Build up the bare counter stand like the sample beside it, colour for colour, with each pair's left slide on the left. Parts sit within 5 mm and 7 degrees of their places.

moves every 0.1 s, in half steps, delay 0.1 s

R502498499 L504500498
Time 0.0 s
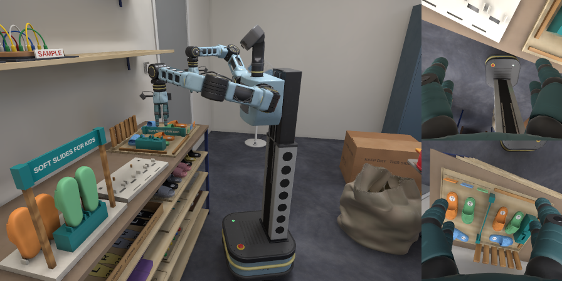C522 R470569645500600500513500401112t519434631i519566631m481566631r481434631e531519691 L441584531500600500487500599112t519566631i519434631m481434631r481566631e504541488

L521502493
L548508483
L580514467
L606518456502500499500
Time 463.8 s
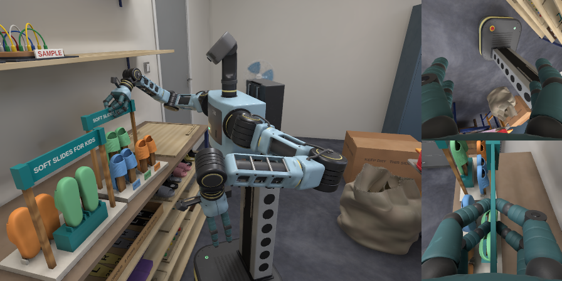C522 R392570509476560424405499530000t518494631i519509631m481509630r481494630e443579602 L502615392502592539467464587112t519566631i519434631m481434631r481566631e573578393

R503510501
hold
hold
hold
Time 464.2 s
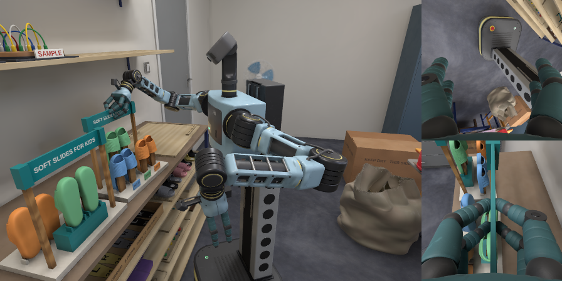C522 R392571509476560424405499530000t518494631i519509631m481509630r481494630e443580602 L502615392502592539467464587112t519566631i519434631m481434631r481566631e573578393

hold
R502500504
R502502504r500537468
R502504504
hold
R503504501
hold
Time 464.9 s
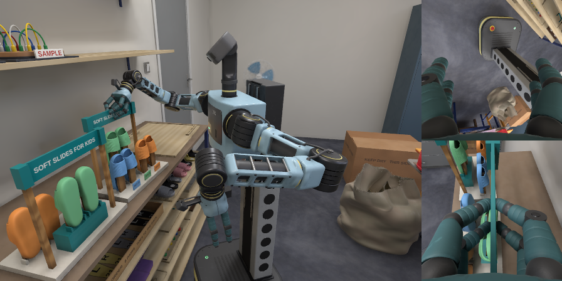C522 R392572509476560424405499530000t519494631i519509631m481509630r481494629e444580603 L502615392502592539467464587112t519566631i519434631m481434631r481566631e573578393

R501500502
hold
hold
hold
hold
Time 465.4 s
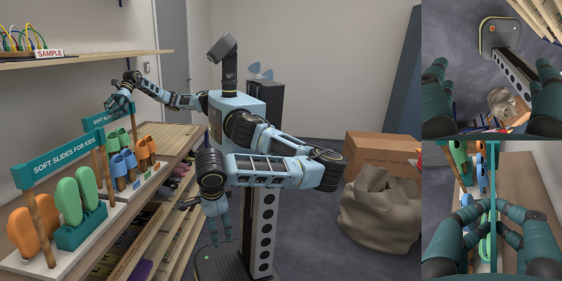C522 R392572509476560424405499530000t519494631i519509631m481509630r481494629e444580603 L502615392502592539467464587112t519566631i519434631m481434631r481566631e573578393

hold
R503498501
R504498500500502500500t500521487i500469480m500468479r500530478
Rt500508497i500489495m500488495r500512495
Rt500499500i500501500m500501500r500499500
Rt500497500i500503500m500503500r500497500
Rt500495500i500504500m500505500r500495500
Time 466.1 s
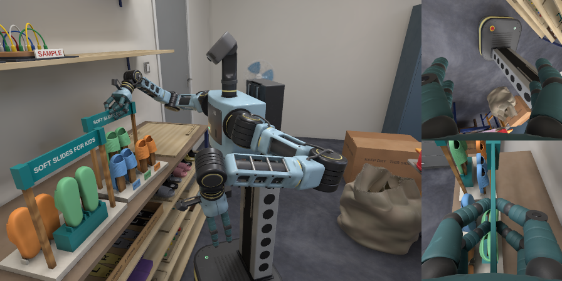C522 R392572509475560424405499531003t519492631i519512631m481512631r481492630e444580603 L502615392502592539467464587112t519566631i519434631m481434631r481566631e573578393

Rt500492499i500506500m500506500r500493500
Ri500505500
Rt500496500i500501500m500501500r500496501
Rm500499500
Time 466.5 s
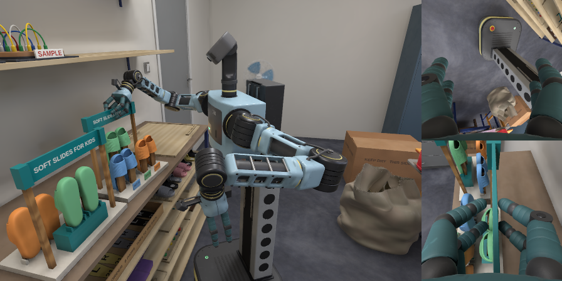C522 R392572509475560424405499531016t519485631i519517631m481517631r481486630e444580603 L502615392502592539467464587112t519566631i519434631m481434631r481566631e573578393

hold
hold
hold
Rt500496500i500504500m500504500r500496500
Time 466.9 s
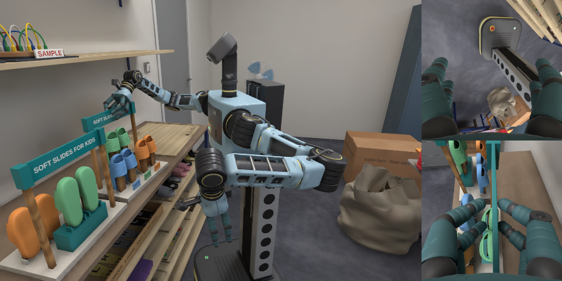C522 R392572509475560424405499531014t519485631i519515631m481515631r481485631e444580603 L502615392502592539467464587112t519566631i519434631m481434631r481566631e573578393

hold
hold
hold
R503488505t500489500i500511500m500511500r500489500
